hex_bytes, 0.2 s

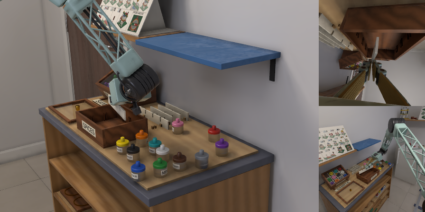R -180 524 1606, -33 44 84, -93 0 -37, 4. Base. Camera 1480, -1 33 95, 100 4 0

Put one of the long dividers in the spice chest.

85280082A800800800FFF800800800
